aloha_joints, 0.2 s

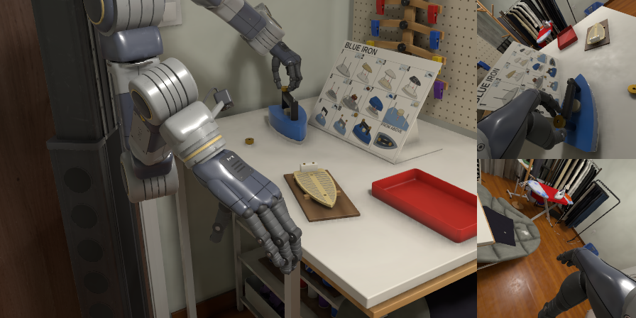R joints 41 4 19 127 22 -100 -31, 302 -420 1040, 0 0 -100, 94 -34 0, 96, tips 15 -12 123, 21 106 124, 4 106 125, -13 107 122, -28 104 102. L joints 59 56 57 46 -15 -109 -124, 262 635 950, 0 0 -100, -84 54 0, 30, tips 15 -25 124, 24 -70 125, 6 -69 125, -10 -40 66, -22 -39 60. Torso joints 718. Base. Camera 394 -1030 1441, -16 90 -41, 99 16 -4
[1.032, 0.983, 0.998, 0.800, -0.256, -1.900, -2.173, 0.31, 0.015, -0.025, 0.124, 0.024, -0.070, 0.125, 0.006, -0.069, 0.125, -0.010, -0.040, 0.066, -0.022, -0.039, 0.060, 0.723, 0.068, 0.333, 2.210, 0.392, -1.743, -0.538, 1.00, 0.015, -0.012, 0.123, 0.021, 0.106, 0.124, 0.004, 0.106, 0.125, -0.013, 0.107, 0.122, -0.028, 0.104, 0.102, 0.718, 0.000, 0.000, 0.000]

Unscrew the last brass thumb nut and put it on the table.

[1.031, 0.982, 1.000, 0.800, -0.255, -1.896, -2.169, 0.22, 0.015, -0.030, 0.124, 0.024, -0.066, 0.125, 0.006, -0.064, 0.125, -0.010, -0.040, 0.065, -0.021, -0.038, 0.059, 0.723, 0.068, 0.333, 2.210, 0.392, -1.743, -0.538, 1.00, 0.015, -0.012, 0.123, 0.021, 0.106, 0.124, 0.004, 0.106, 0.125, -0.013, 0.107, 0.122, -0.028, 0.104, 0.102, 0.718, 0.000, 0.000, 0.000]
